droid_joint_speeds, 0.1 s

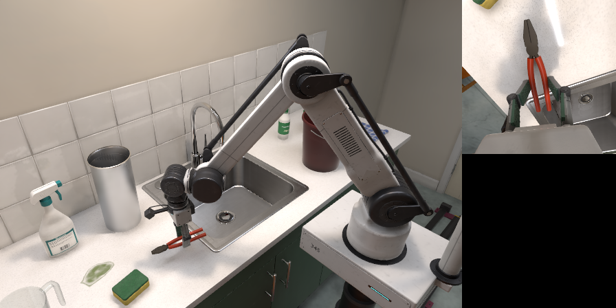R joints 46 38 143 -1 91 -34, 455 -445 58, -2 1 -100, -21 -98 0, 38. Torso joints 419. Camera 874 282 922, -55 -64 -54, -75 66 0

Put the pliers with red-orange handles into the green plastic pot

[0.11, -0.28, -0.14, -0.03, 0.10, 0.46, 1.00, 0.000]
